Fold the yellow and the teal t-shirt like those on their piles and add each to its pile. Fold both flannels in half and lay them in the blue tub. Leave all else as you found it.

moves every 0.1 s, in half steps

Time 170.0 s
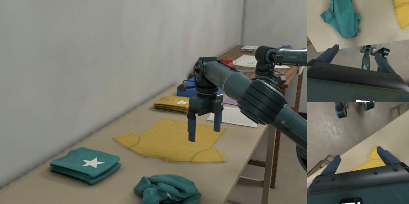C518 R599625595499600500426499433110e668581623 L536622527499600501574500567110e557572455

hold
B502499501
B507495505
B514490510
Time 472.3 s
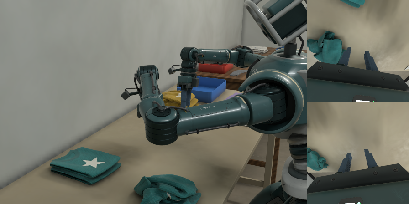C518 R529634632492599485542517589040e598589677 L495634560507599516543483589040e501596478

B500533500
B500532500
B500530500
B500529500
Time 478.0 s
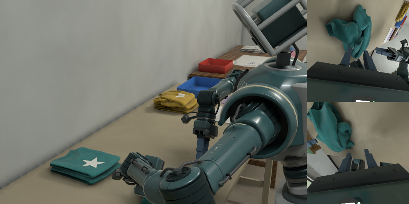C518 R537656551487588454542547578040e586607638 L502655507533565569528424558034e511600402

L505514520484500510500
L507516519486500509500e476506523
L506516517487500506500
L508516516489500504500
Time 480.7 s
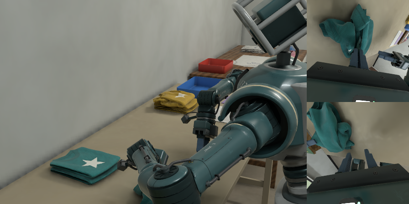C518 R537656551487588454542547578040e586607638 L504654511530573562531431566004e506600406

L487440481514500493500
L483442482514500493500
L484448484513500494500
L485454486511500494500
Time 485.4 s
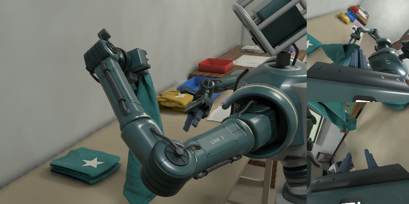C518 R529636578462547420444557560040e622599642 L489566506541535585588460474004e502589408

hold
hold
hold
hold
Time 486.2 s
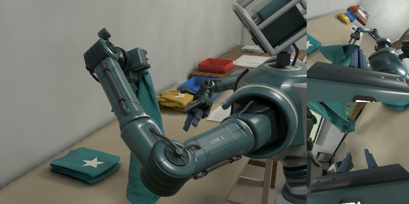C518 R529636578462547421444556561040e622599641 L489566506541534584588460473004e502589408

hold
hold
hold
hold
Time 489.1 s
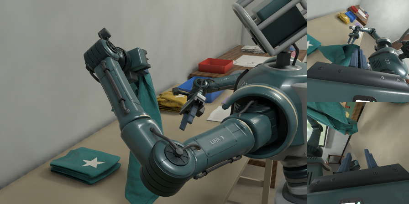C518 R525633577467542416456572553040e616602642 L489566506541534584588460473004e502589408

R479488495485504480500
R479488495485504480500
R479488495485504480500e468504500
R478486493485502480500e468504500
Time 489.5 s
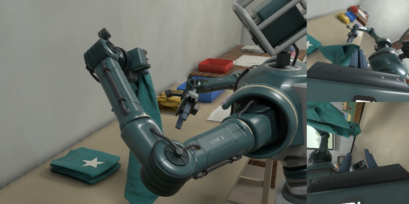C518 R520630575471537412469584545040e609604642 L489566506541534584588460473004e502589408

R478486491484502478500e468504500
R478486491483504476500
R476484491483504476500 L500500500
R476482491481504477500
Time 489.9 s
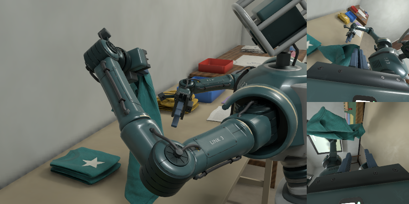C518 R515627573475530408485593534040e602605642 L489566506541534584588460473004e502589408

R475484489481504477500
R475484489483504476500
R473482488483502474500
R475482488483500474500
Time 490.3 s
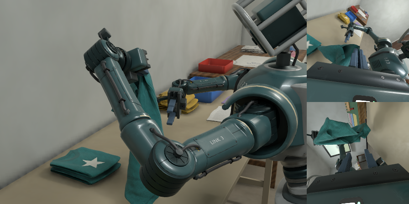C518 R510623571477522405504598522040e596607641 L489566506541534584588460473004e502589408

R475482488485498474500
R475482488488494470500
R472480486490492470500
R470478485488492470500
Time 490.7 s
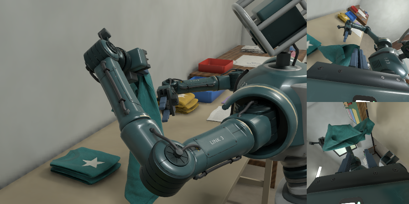C518 R504619568486517402524596513040e586607639 L489566506541534584588460473004e502589408

R469476483488492470500
R469476483488490470500
R469476483488490470500
R469478483488492470500
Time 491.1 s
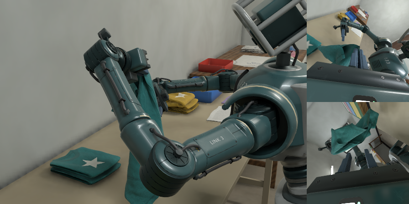C518 R497614564496509401545589506040e574607634 L489566506541534584588460473004e502589408

R471476483488492470500
R475478481488492472500
R485486486494496483500
R494494496
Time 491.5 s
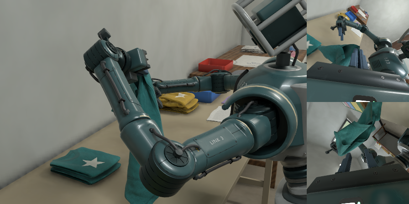C518 R493610561501503400558581503040e566606630 L489566506541534584588460473004e502589408

R501498502499500498500
R500500500
hold
R497500499499500498500
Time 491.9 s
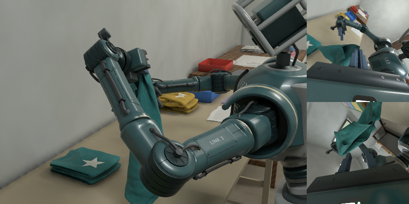C518 R493610561501503400559581503040e566606630 L489566506541534584588460473004e502589408

R491492492494498489500
R483482482490494478500
R480480477488490470500
R481480477489490468500
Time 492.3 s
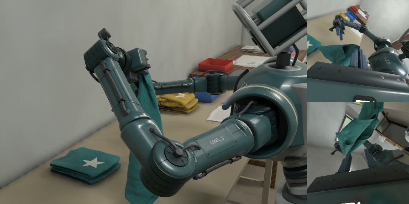C518 R489607557506495400572569500040e560606626 L489566506541534584588460473004e502589408

R486484477493492468500
R490486478496492470500
R490488478498490469500
R490490478500488470500
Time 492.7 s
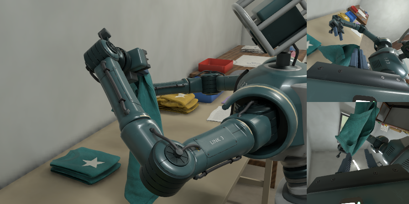C518 R487604553511490401586551504040e555605621 L489566506541534584588460473004e502589408

R490490476502490470500
R492488477502490470500
R493488479500490470500
R493492479500490470500
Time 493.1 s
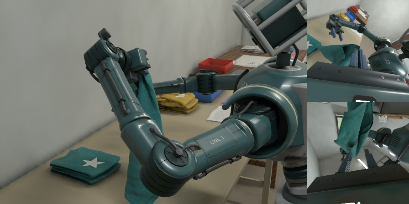C518 R485602548516488402595530512040e550603617 L489566506541534584588460473004e502589408

R491490480500490470500
R491490480501490472500
R493490479501490472500
R493492479502490474500
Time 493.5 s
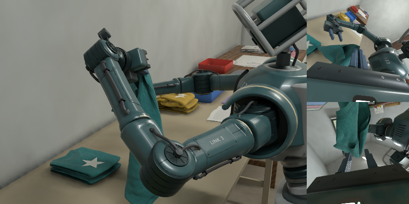C518 R483600544520484403598510519040e546602612 L489566506541534584588460473004e502589408

R492492482502492474500
R492494482502492474500
R492494484502492474500
R494494483500490475500e486492477
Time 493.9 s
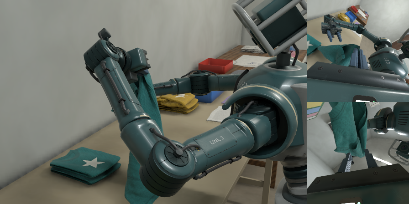C518 R481598540523481405596490525040e542601607 L489566506541534584588460473004e502589408

R494494483500492477500
R494494483501492478500
R495496485501492478500
R494496487501492478500
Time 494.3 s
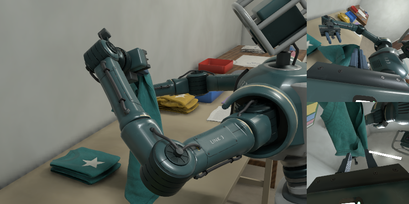C518 R480597536525477406592475531040e539600603 L489566506541534584588460473004e502589408

R495496487502494480500
R495498487500494483500
R497500492501496489500
hold
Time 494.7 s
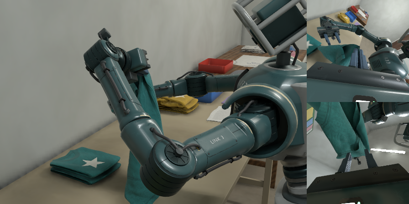C518 R479597534526475407587465534040e538600600 L489566506541534584588460473004e502589408

hold
hold
R502498489500500500497
R506496475498500501496
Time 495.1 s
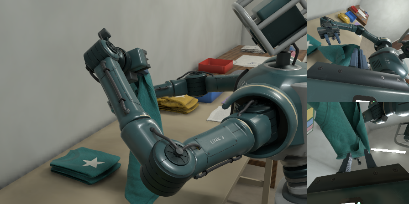C518 R480597533526475407587465534036e538600600 L489566506541534584588460473004e502589408

R510494467
R509492465
R510492467
R511492464500500500497
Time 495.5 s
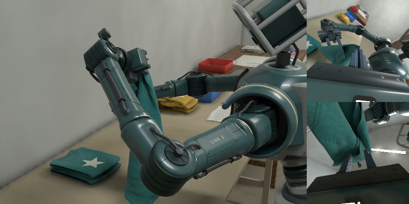C518 R482595525526474407587466534033e538600600 L489566506541534584588460473004e502589408

R510492469
R508492474
R505494484
hold
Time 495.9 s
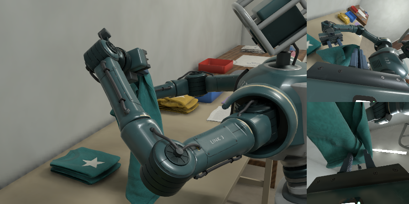C518 R483594520526474407587466534033e538600600 L489566506541534584588460473004e502589408

R500500500
hold
hold
hold
hold
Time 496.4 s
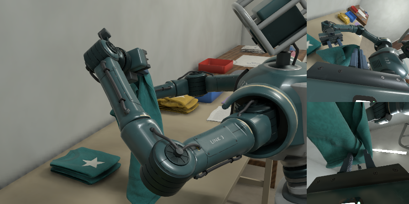C518 R483594520526474407587466534033e538600600 L489566506541534584588460473004e502589408

hold
hold
hold
R500500500500500500493
R500500500502500499490
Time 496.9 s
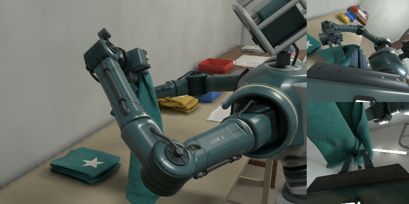C518 R483594521526474407587465534024e538600600 L489566506541534584588460473004e502589408

R499500498502500499491
R499500498500500500490
hold
R500500500500500500495
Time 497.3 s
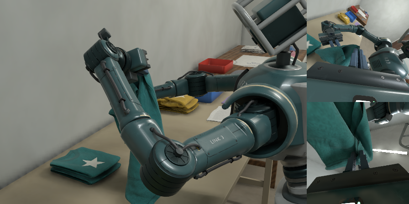C518 R483594520526475407587465534009e538600600 L489566506541534584588460473004e502589408

hold
R500500500500500500495
hold
hold
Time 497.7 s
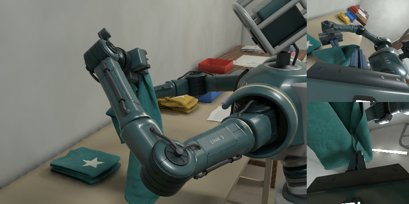C518 R483594520526475407587465534003e538600600 L489566506541534584588460473004e502589408

hold
hold
hold
hold
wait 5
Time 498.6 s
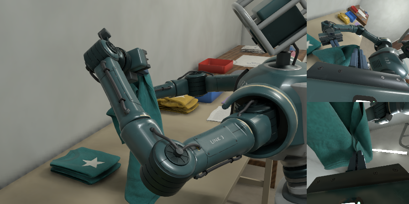C518 R483594520526475407587465534003e538600600 L489566506541534584588460473004e502589408

R501498504501502510500 L503502501
R501496510500506519500 L503504503
R501494515499510522500 L504504505502500499500
R501496516497510522500 L504504505
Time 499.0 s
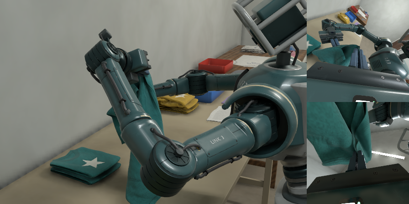C518 R483593522525477406592475531003e539599602 L490567506541534585588460473004e503589408

R503494516498510526500 L506504504
R501494516498510526500 L506504504
R501492516499510528500 L504506507502500499500
R501492516499512528500 L504506507
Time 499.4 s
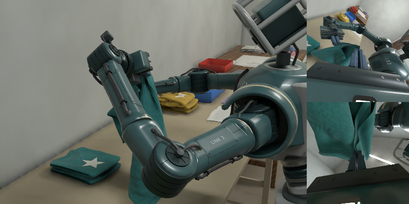C518 R484592526522481404597493524003e541599606 L491568508541533585588460473004e503589408

R503492516497512528500 L506506506
R504490518498512530500 L507506508502500499500
R504490518498512530500 L505506509
R504490518498512532500 L505506509
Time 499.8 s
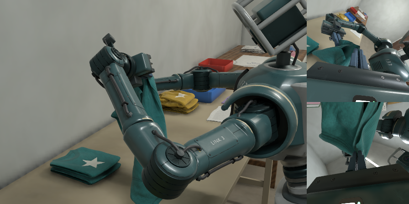C518 R484590529517484403598515515003e544598611 L492569509541532585587460473004e503590407

R504490518498512532500e517490524 L506506511502500499500
R504488518498512532500e516494522 L506506511
R504486518499512534500e518498521 L506506511
R506488517501512534500 L506508511502500499500
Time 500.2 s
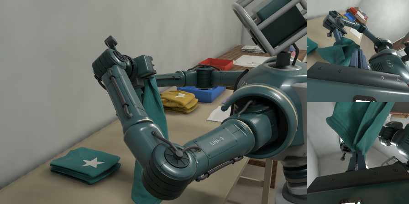C518 R485587533512487402592539506003e548598616 L493570511541531586587460473004e503590408

R508486516503512535500 L506508513
R508486516505510534500 L506508511502500499500
R508484516506510536500 L506508513
R506484517506510536500 L505508515504500501500
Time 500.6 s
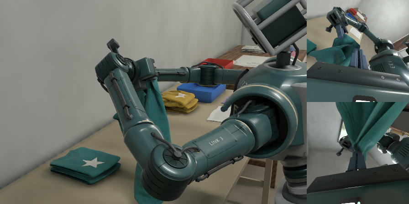C518 R487584537506493400579561501003e552596620 L494572514541530586587459472004e502591408

R508484516506510536500 L505508515
R508482516506512536500 L505508515502500499500
R506482517506512536500 L507508514
R506480517508510535500 L508508516502500499500
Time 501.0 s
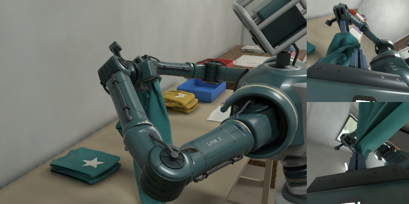C518 R488580540499499400560580498003e556594625 L496574517541529586587460472004e501592409

R507480514508510535500 L506510517504500499500
R507480514506512536500 L503510516
R507482514506512536500 L505508515502500499500
R507482514505510534500 L505508515502500499500
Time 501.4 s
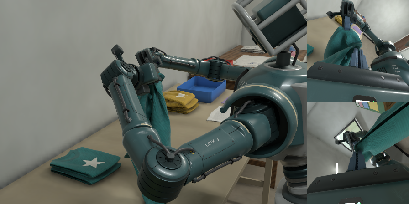C518 R490576544490503401537593499003e561593629 L497576521541527587587459471004e500593410

R507482514510508535500 L505510515
R506482513512504534500 L505510513502502499500
R506482513512502534500 L505508513
R508484512513502532500 L503506514504500499500e497496503
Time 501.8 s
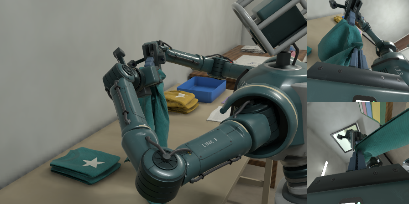C518 R491572547485508401512599506003e564591631 L498578524542525587586459470004e499595412

R510484511513502532500e514480510 L503506514e497498503
R510484511513502532500e514480510 L504508511
R508484510512502530500 L504508511502500499500
R508484510512502530500 L503508514
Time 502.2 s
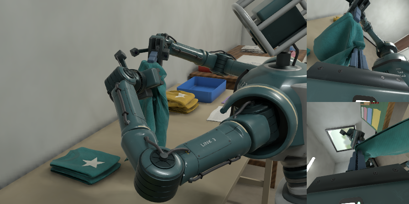C518 R493569549481514403490598516003e567588633 L498580527542524588586459470004e498595413

R508484510512502530500 L503508514502500499500
R510484509512502528500 L502508512502500499500
R509486508511502526500 L501506510
R507488508511502526500 L503506509502500499500
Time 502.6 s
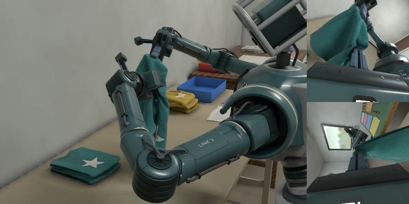C518 R495565551476518405470592525003e569586634 L499581530542522588586459469004e497596415

R507488508511500526500 L504506511
R508486506510500524500 L501506510502500499500
R506486504510502522500 L501506510
R506488504509502520500 L501506508502500499500
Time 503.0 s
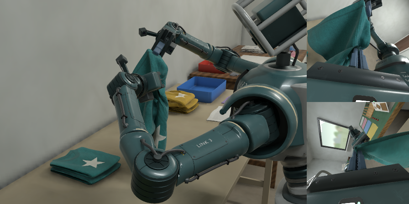C518 R496563552472521406455583532003e571584635 L499583532542521588586459469004e496597416

R504494505505500513500
R501498502
R500500500500500500500 L500500500
hold
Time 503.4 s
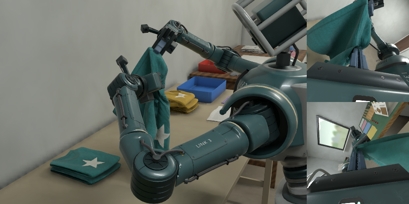C518 R497562553470521407450580534003e572584635 L499583532542521588586458469004e496598416

hold
hold
hold
hold
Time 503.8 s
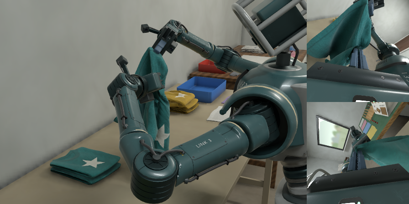C518 R497562553470521407450580534003e572584635 L499583532542521588586459469004e496598416

hold
hold
hold
L500500500500500500531
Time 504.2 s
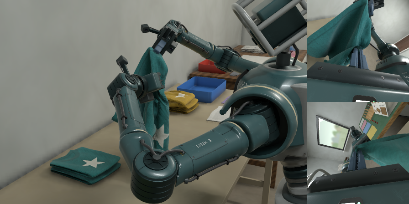C518 R497562553470521407450580534003e572584635 L499583532542521588586459469004e496598416

hold
hold
hold
hold
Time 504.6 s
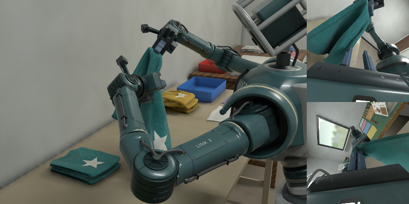C518 R497562553470521407450580534003e572584635 L499583532542521588586459469035e496598416

hold
hold
hold
R500498500501500502500
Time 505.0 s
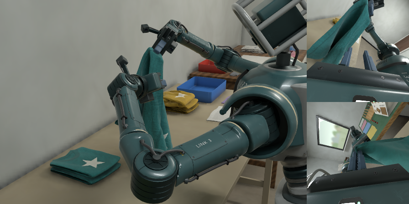C518 R497562553470521407450580534003e572584635 L499583532542521588586459469035e496598416

R501494504505498509500 L498500494
R504488505510498516500 L494502489500502500503
R506486506513498521500 L492504484
R507484508516496522500 L492504482
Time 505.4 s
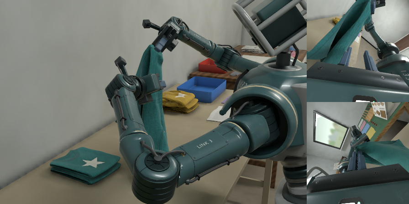C518 R498560554469524408443572538003e572583635 L498584530543521588585458468038e497598415

R508480510517496524500 L491504480
R507476508517496526500 L488508479
R508476510517496526500 L488510477
R510474509518496528500 L487512475500500500503
